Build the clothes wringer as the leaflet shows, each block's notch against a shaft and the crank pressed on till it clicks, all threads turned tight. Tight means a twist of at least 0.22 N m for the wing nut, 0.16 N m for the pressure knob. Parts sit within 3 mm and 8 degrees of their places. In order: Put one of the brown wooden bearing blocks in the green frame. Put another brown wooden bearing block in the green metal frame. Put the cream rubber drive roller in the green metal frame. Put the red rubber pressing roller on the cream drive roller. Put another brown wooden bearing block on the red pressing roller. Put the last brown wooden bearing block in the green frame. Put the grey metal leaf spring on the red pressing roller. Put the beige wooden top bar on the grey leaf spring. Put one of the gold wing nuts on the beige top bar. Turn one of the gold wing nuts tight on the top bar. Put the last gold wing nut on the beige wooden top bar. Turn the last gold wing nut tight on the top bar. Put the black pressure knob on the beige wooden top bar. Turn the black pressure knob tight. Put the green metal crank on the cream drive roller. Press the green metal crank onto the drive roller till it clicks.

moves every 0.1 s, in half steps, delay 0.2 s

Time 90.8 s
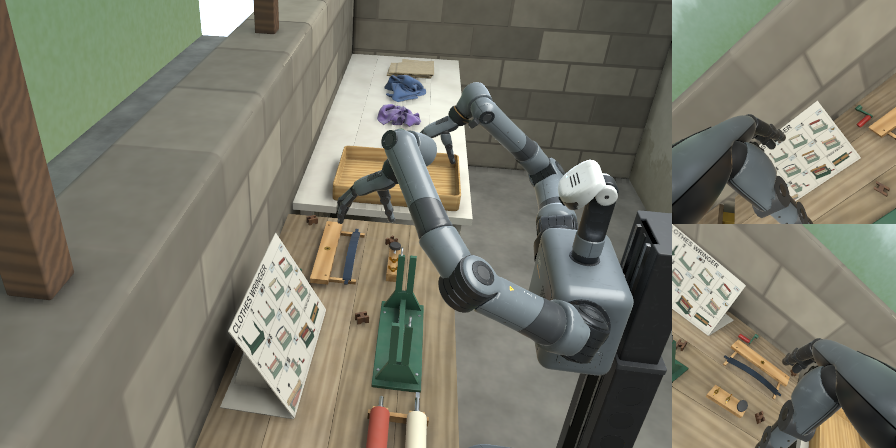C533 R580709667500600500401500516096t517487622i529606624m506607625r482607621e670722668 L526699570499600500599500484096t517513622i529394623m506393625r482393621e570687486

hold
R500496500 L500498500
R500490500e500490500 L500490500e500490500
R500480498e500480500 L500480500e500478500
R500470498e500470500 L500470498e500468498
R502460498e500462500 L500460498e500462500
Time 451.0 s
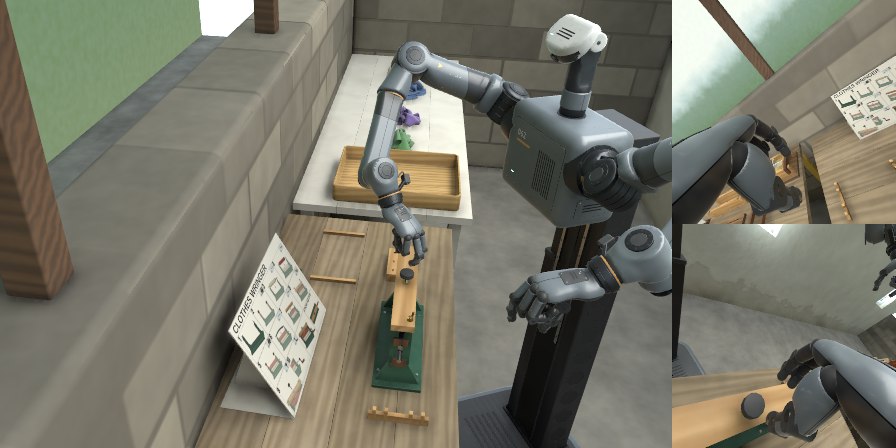C533 R553728570500600499558500419041t517518623i526576624m506575624r487540566e555632658 L590683455471596501596529505026t516482624i526425625m506456575r487460567e691612505

R465504522498536502500t501508499i500495500m500495499r500500499
R463518533498536502500t500495501i500501501m500502501r500500501
R458532547500538502500i500501500
R454542556500538502500r500500501
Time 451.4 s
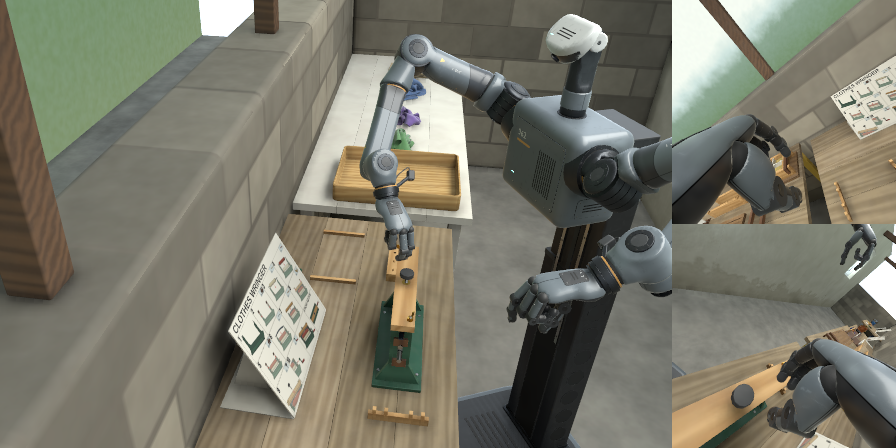C533 R546727572498600499533500406031t517524623i526572624m506572624r487540566e558629662 L590683455471596501596529505026t516482624i526425625m506456575r487460567e691612505

R451552564499536504500m500501500
R452558570499536504500
R451562574500534502500
R452566576502532502500
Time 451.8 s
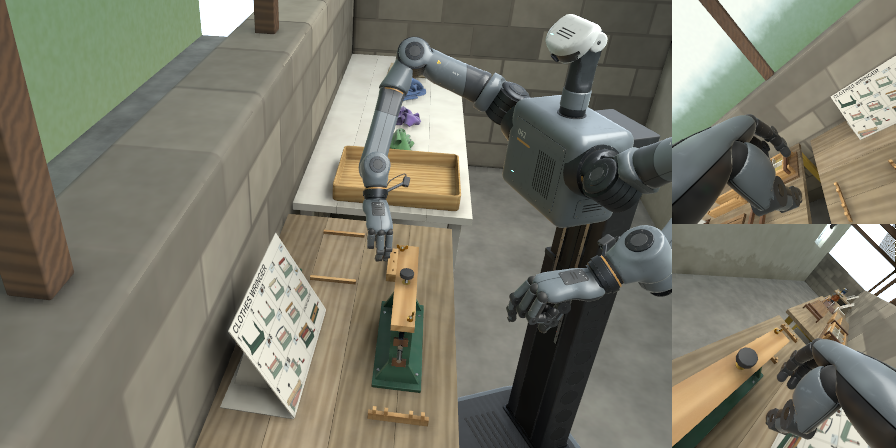C533 R536737584496600500506500400038t517519624i526574624m506575625r487540567e559633671 L590683455471596501596529505026t516482624i526425625m506456575r487460567e691612505

R452568576502530502500
R455566575502528502500
R455566575502528502500
R455566575500530502500
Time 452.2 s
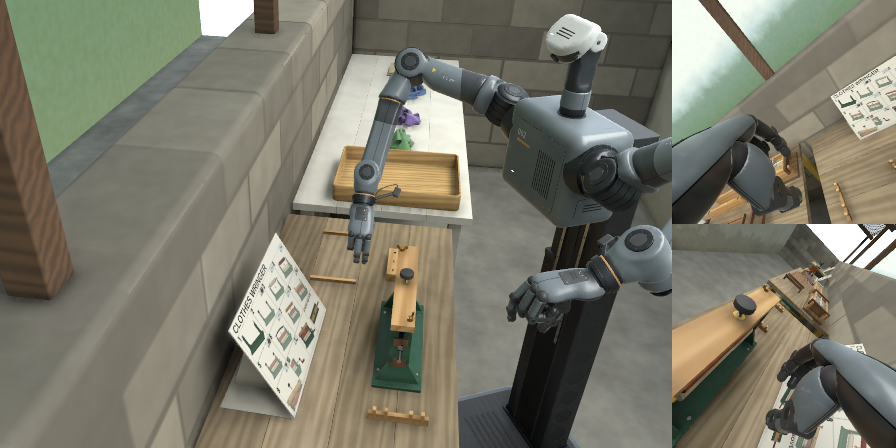C533 R525751600496600501482500402039t517519624i526574624m506575625r487540567e560643682 L590683455471596501596529505026t516482624i526425625m506456575r487460567e691612505

R452568576499530504500
R452568576501530504500
R453566574502532502500
R452564570502534502500
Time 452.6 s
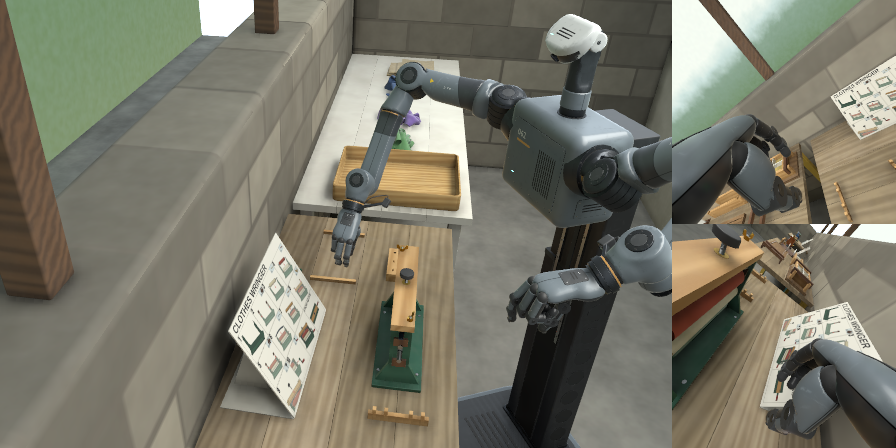C533 R515765616494600502461500408039t517519624i526574624m506575625r487540567e563657691 L590683455471596501596529505026t516482624i526425625m506456575r487460567e691612505

R452560566502536502500
R453556562501538504500
R455550554501538504500
R458544547502536502500
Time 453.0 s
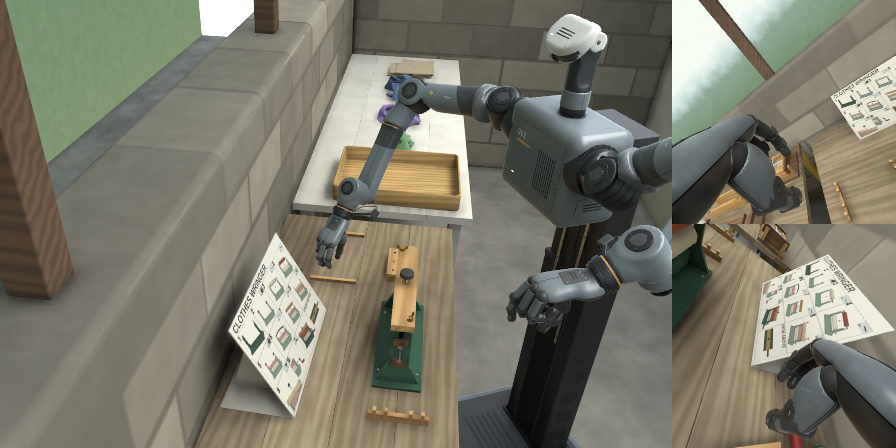C533 R504779632495600505438501422039t517519624i526574624m506575625r487540567e567670695 L590683455471596501596529505026t516482624i526425625m506456575r487460567e691612505

R458538539502536502500
R461532531501538504500
R464522519501538504500
R467516512504538503500e487514475
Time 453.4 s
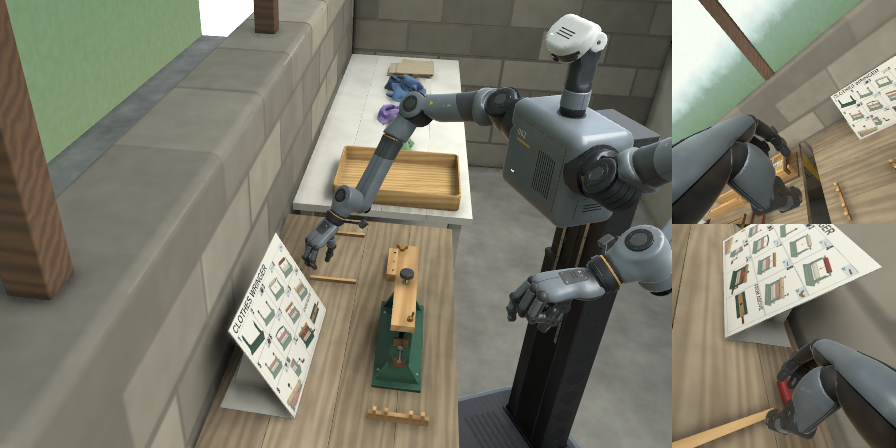C533 R495789642495600507419501442039t517519624i526574624m506575625r487540567e569680694 L590683455471596501596529505026t516482624i526425625m506456575r487460567e691612505

R470510506504538503500e480506469
R471504502502538502500
R472502499502536502500
R472502499502536502500
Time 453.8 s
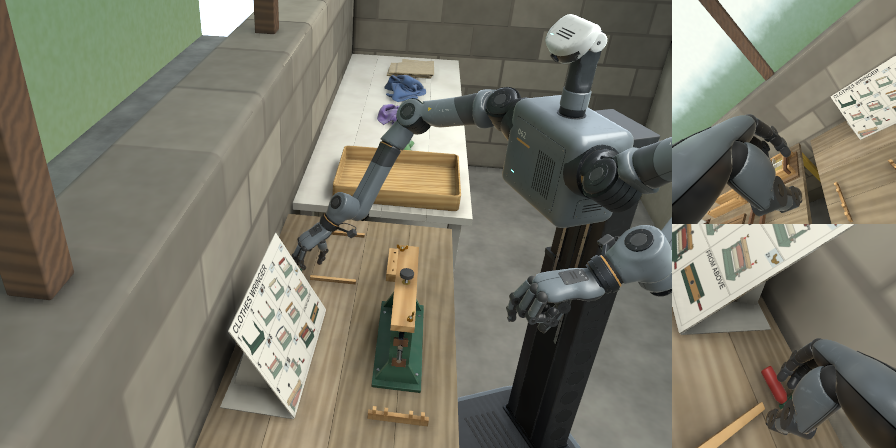C533 R488792645497599510405500468039t517519624i526574624m506575625r487540567e566684689 L590683455471596501596529505026t516482624i526425625m506456575r487460567e691612505

R474502499502538500500
R474502499504536501500
R478502498504530501500
R484500499502522500500
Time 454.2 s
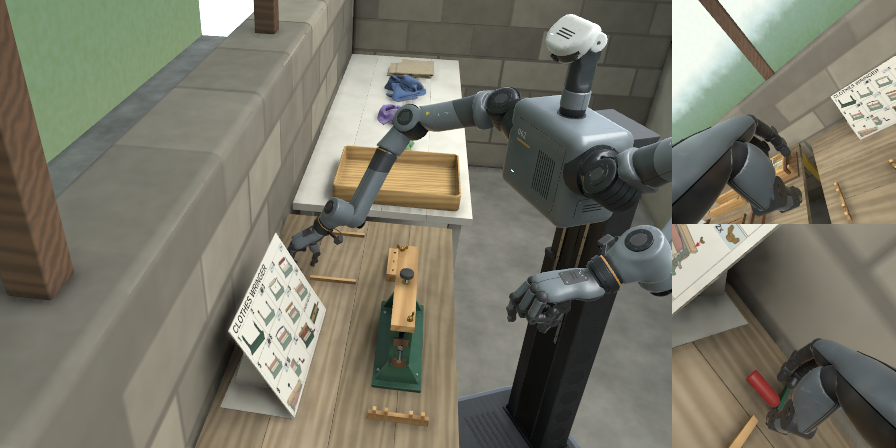C533 R482793646500599512400501495039t517519624i526574624m506575625r487540567e563686683 L590683455471596501596529505026t516482624i526425625m506456575r487460567e691612505

hold
R498500500
hold
hold
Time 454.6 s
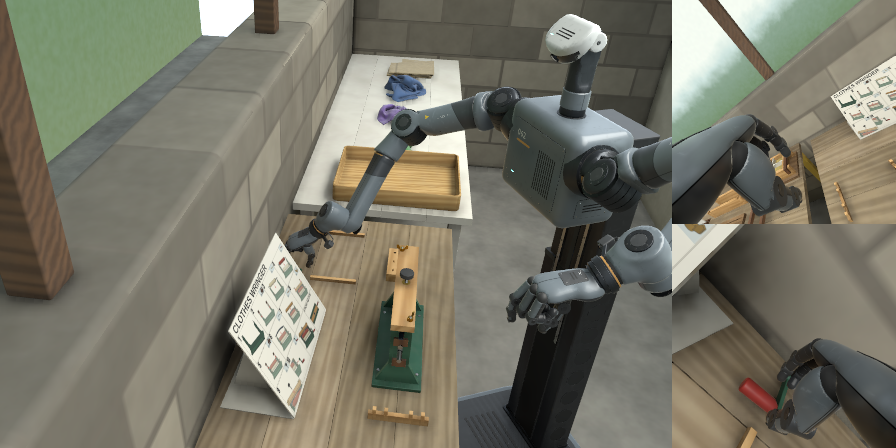C533 R480793645502599513400501508039t517519624i526574624m506575625r487540567e562688678 L590683455471596501596529505026t516482624i526425625m506456575r487460567e691612505

R497508495
R494520491498500500500
R494530489
R495534493498500500500
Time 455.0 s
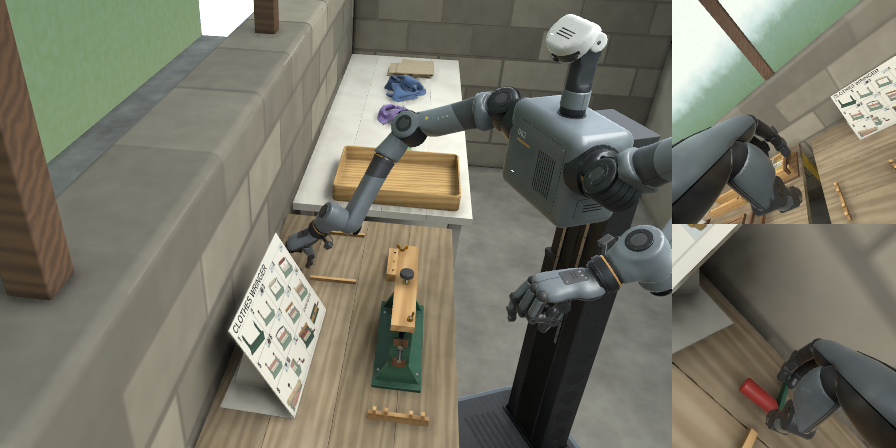C533 R479795645502599513400501508039t517519624i526574624m506575625r487540567e562689677 L590683455471596501596529505026t516482624i526425625m506456575r487460567e691612505

R497534495
R500530500
R500522500
R500512500
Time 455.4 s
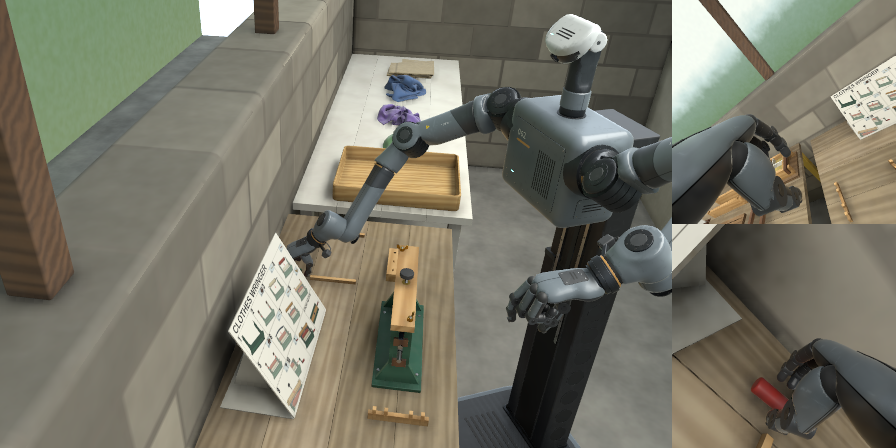C533 R478802643502599511400502508039t517519624i526574624m506575625r487540567e563695671 L590683455471596501596529505026t516482624i526425625m506456575r487460567e691612505

R500506500
hold
hold
hold
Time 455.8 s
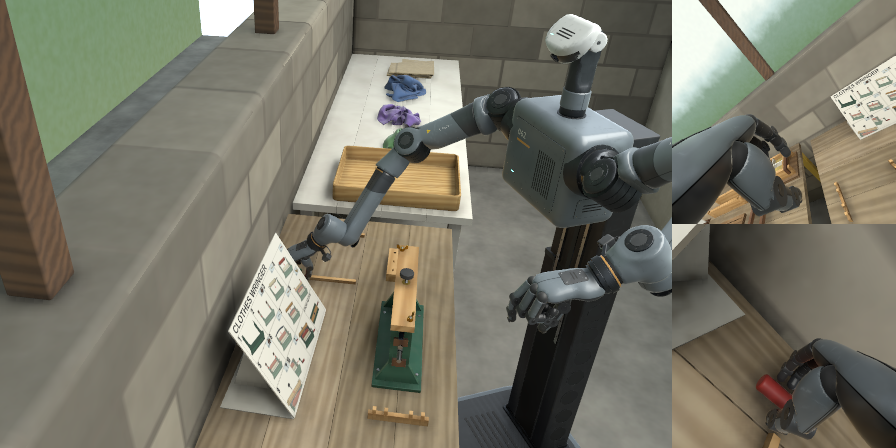C533 R478805643502599511400501508039t517519624i526574624m506575625r487540567e564698668 L590683455471596501596529505026t516482624i526425625m506456575r487460567e691612505

R502498500498500500500t500506500i500496500m500495500
R502496498498500498500
Rt500506500i500496500m500495500
Rt500505500i500496500m500495500
Rt500505500i500496500m500495500
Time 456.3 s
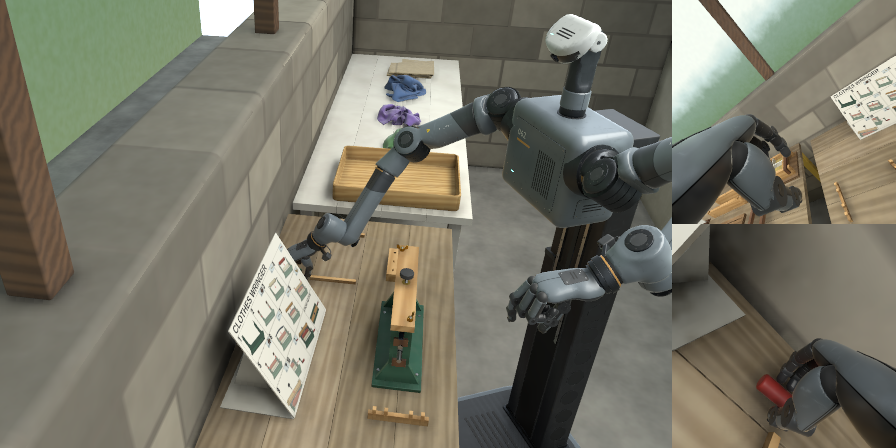C533 R478804643503599511400502508030t517524624i526571624m506570625r487540567e563698669 L590683455471596501596529505026t516482624i526425625m506456575r487460567e691612505

Ri500496500m500495500
Rt499505500i500496500m500500499
Rt499505500i500496501m500501500
Rt500501500i500501500m500499500
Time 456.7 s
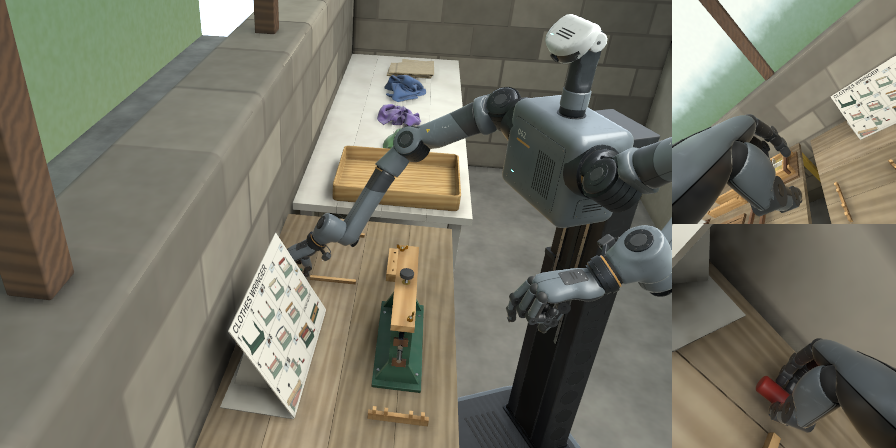C533 R478804643503599511400502508021t517529624i525566624m506566625r487540567e563698669 L590683455471596501596529505026t516482624i526425625m506456575r487460567e691612505

Rt501512496i500495498m500493498r500500499
R500496500t503523491i499489496m500487495r500500497e494490501
R500490500t504531486i499484494m500484493
R498478502t504529487r500500497
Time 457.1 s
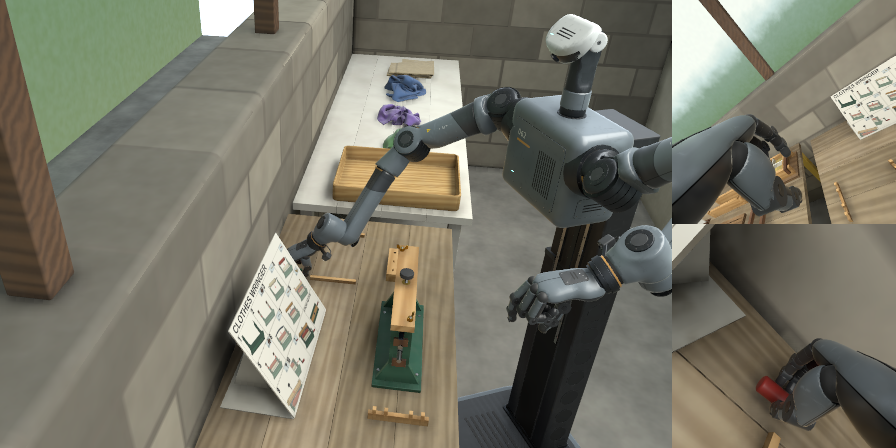C533 R479804643503599511400502508017t517531624i525566624m506565624r487540566e563698669 L590683455471596501596529505026t516482624i526425625m506456575r487460567e691612505

R500470502i499483495r500500497
R500462500m500485494r500500497
R500456500r500500497
R498460502i499483494r500500497
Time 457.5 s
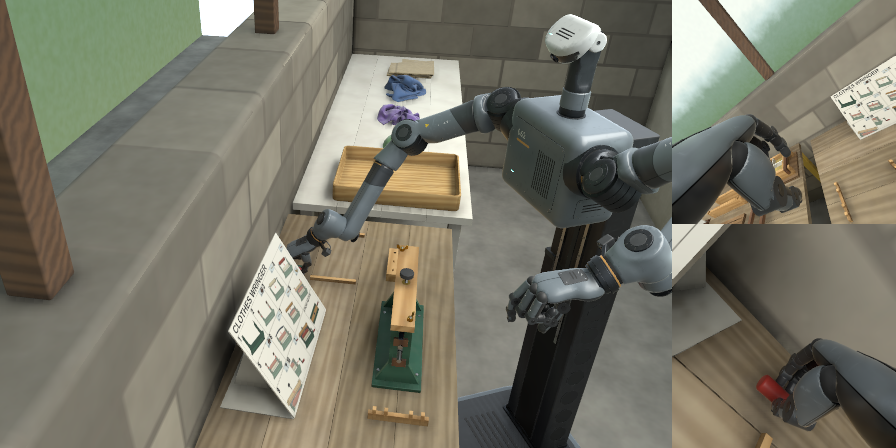C533 R478799643503599511400502508014t517534623i525565625m506564624r487540562e562694672 L590683455471596501596529505026t516482624i526425625m506456575r487460567e691612505

R500470502
R500484500r500501498
hold
hold
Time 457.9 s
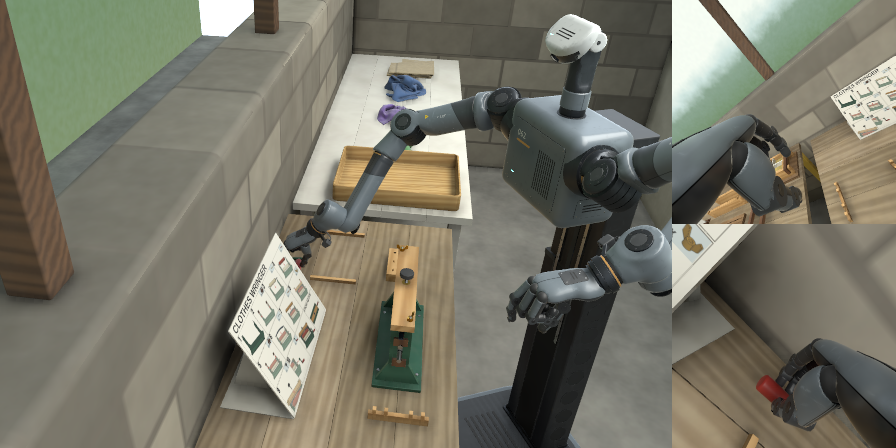C533 R478792643503599511400502508014t517533623i525565625m506563624r487540559e561688676 L590683455471596501596529505026t516482624i526425625m506456575r487460567e691612505

R500498500t504528488r500501499
R502498500500498500500
R508498502500490500500 L503500507500506500500
R516498503500480500500 L505500515500512500500
R524496503500472500500 L508498524500518500500e509508498
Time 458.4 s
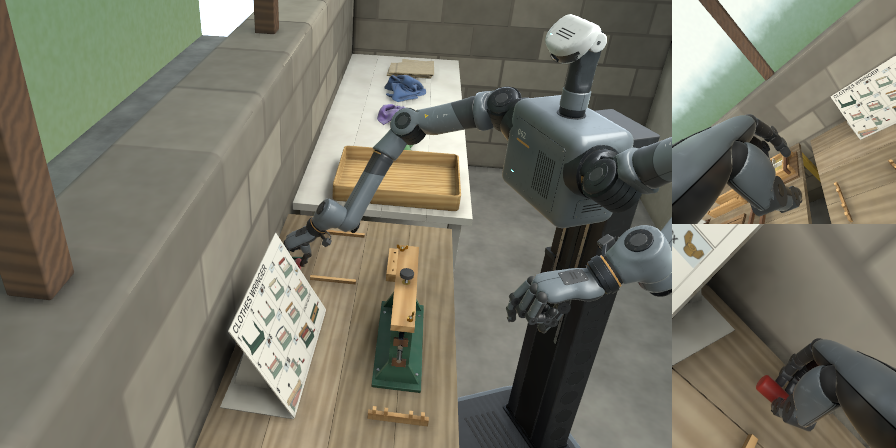C533 R478791643503599511400502506014t517533623i525565625m506563624r487542557e561687677 L590683455471596501596529505026t516482624i526425625m506456575r487460567e691612505

R530496502500466502500 L509498528500520500500e513512494
R534496503500462502500 L509498528502522500500
R534496503498460500500 L509500528502524500500
R532496502498460500500 L509500528500522500500
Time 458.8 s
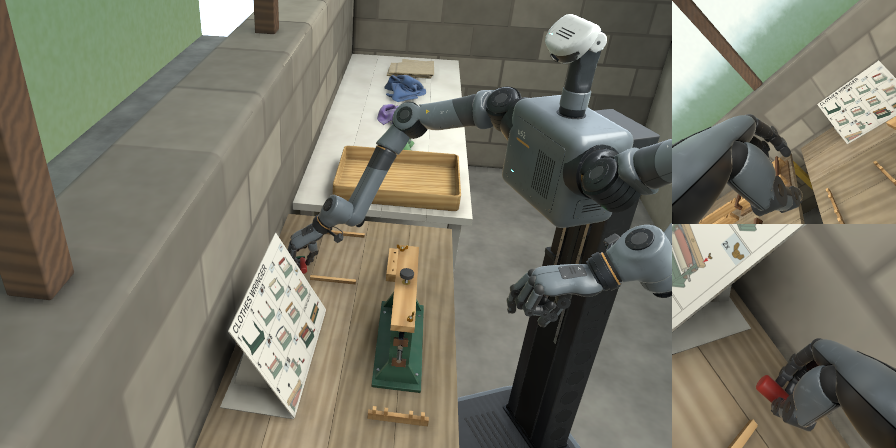C533 R484791644499599511401501484014t517533623i525565625m506563624r487542557e563685683 L591682460471596505595529492026t516482624i526425625m506456575r487460567e692613504

R532496502500462502500 L507500528500522500500
R532496502500462502500 L508498530502524500500
R532496504498462500500 L509498528502522500500
R532494504498462500500 L506500522500518500500
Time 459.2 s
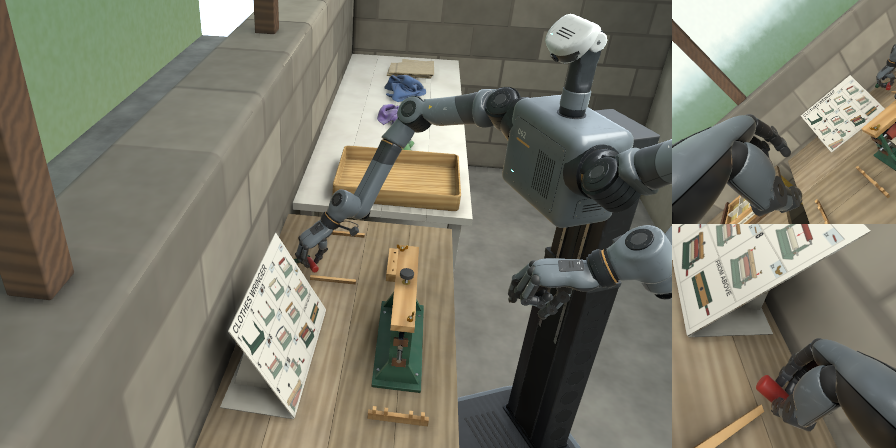C533 R490790644495599510410500456014t517533623i525565625m506563624r487542557e567683691 L593682467472596510592529476026t516482624i526425625m506456575r487460567e693614504

R532494502500462502500 L505500515500514500500
R532496504500462502500 L502500509
R532496504498462500500
R532496504498462500500
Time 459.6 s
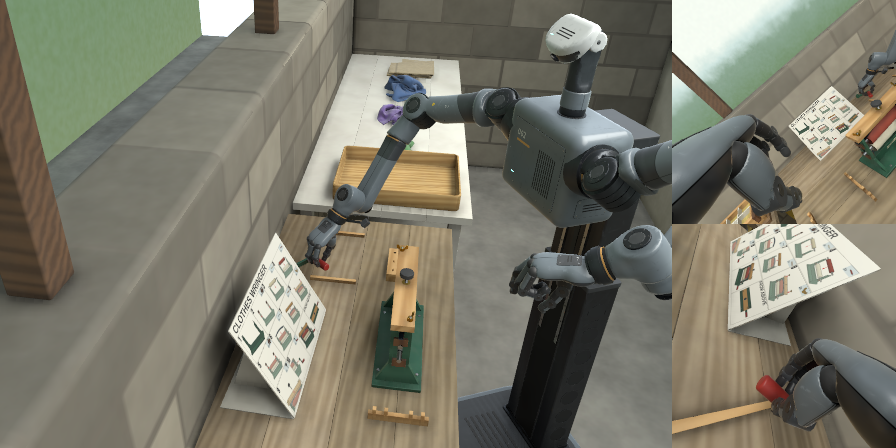C533 R497789645491599508426499432014t517533623i525565625m506563624r487542557e572683697 L594682471473595513589530465026t516482624i526425625m506456575r487460567e693614503

R532496502498462502500
R532496502498462502500
R530496502498462500500
R530494504498462500500e511504508
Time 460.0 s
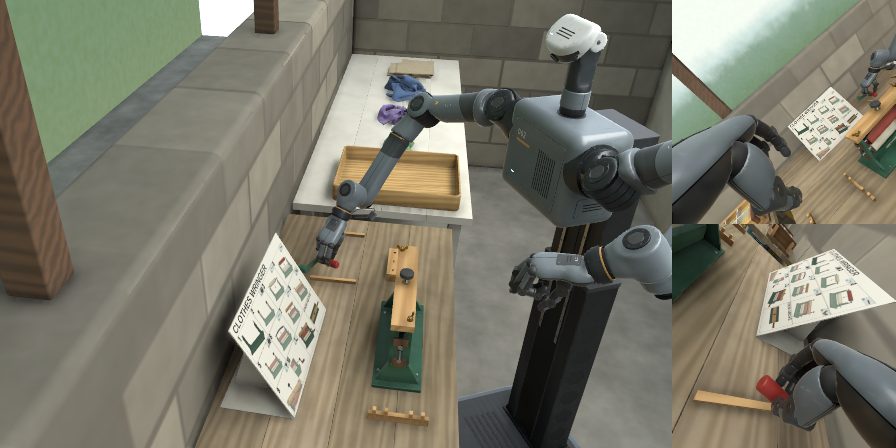C533 R504788645488599504449497414014t517533623i525565625m506563624r487542557e576683701 L594682471473595514589530464026t516482624i526425625m506456575r487460567e692614503

R530494504498462500500e511504508
R531496506500462502500e507498507
R530494504498462502500
R530494502498462500500
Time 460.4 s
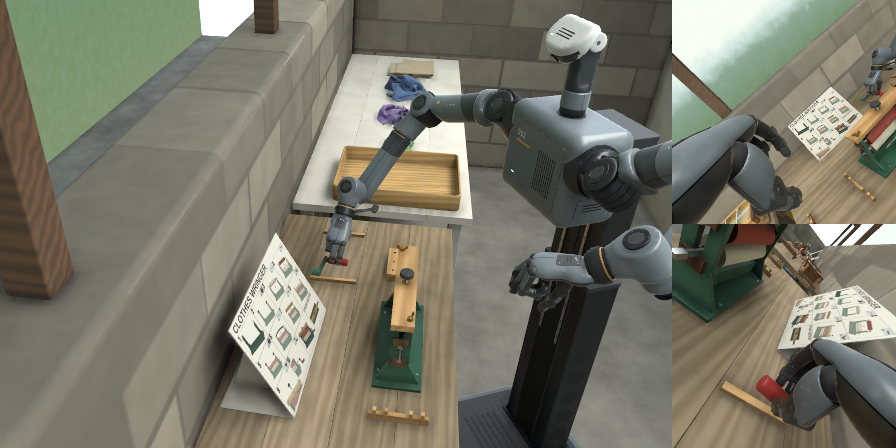C533 R510787646487599499476496403014t517533623i525565625m506563624r487542557e578684703 L594682471473595514589530465026t516482624i526425625m506456575r487460567e692615503

R530494502498462500500
R530496504498462500500
R530496504498462500500
R530496502498462500500
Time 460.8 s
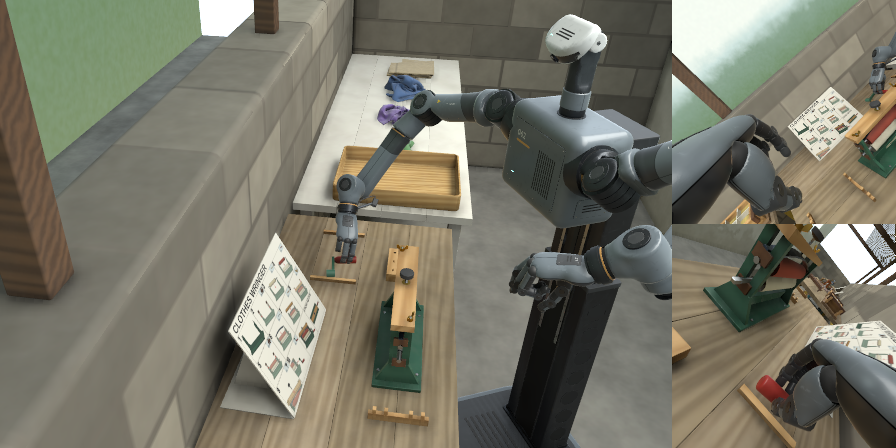C533 R517786646486599494505494400014t517533623i525565625m506563624r487542557e578683703 L594682471473595514589530465026t516482624i526425625m506456575r487460567e692615503

R530494502498462500500
R530494502498462500500
R530494504498462500500
R530496504498462500500
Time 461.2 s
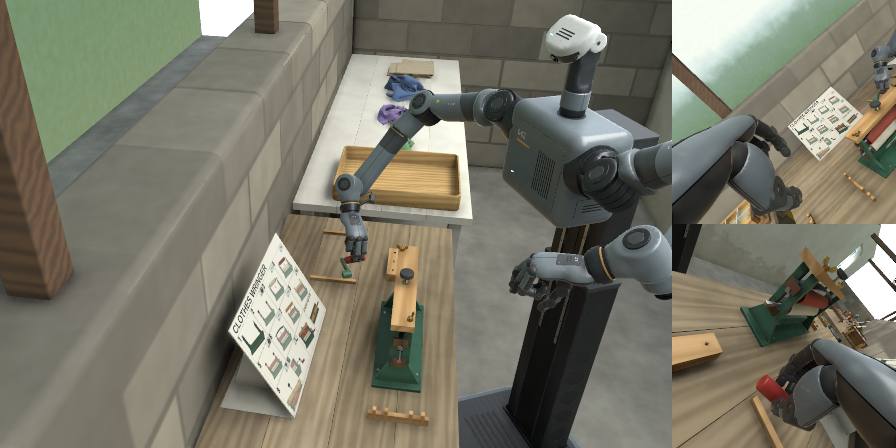C533 R524785647488599488533493406014t517533623i525565625m506563624r487542557e577682703 L594682471473595514589530465026t516482624i526425625m506456575r487460567e692615503

R528494503498464500500
R530494502498462500500
R530494502500462500500t504527488i499482493r500501499
R530494502500462500500
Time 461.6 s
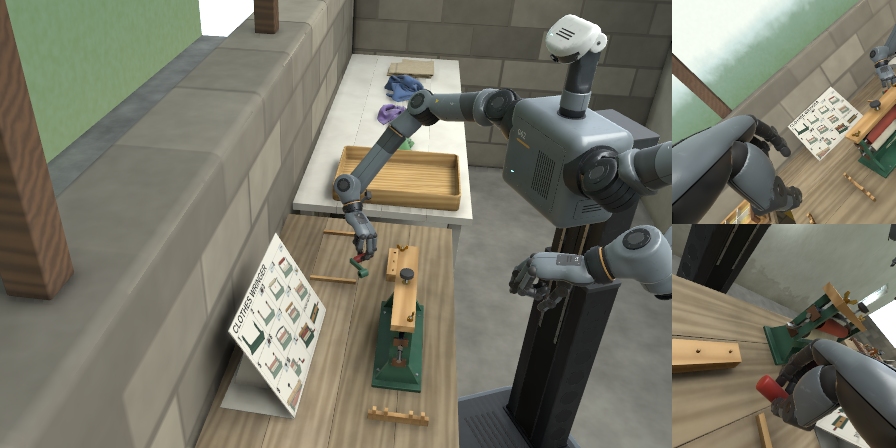C533 R530784647491598484558492419014t517533623i525565625m506563624r487542557e576682701 L594682471473595514589530465026t516482624i526425625m506456575r487460567e692615503

R530494502498462500500
R530496502498462500500
R528496503498462500500
R528494503498462500500
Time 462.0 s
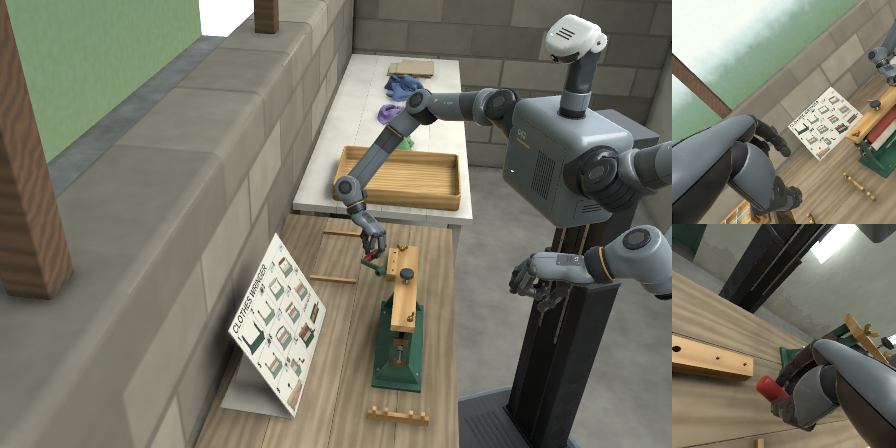C533 R537783648495598481579492439014t517533623i525564624m506563624r486543556e574681700 L594682471473595514589530465026t516482624i526425625m506456575r487460567e692615503

R528494501498462500500t504523491i499486495m500488494
R529494500498462500500
R529494498498464498500
R521494488500468498500
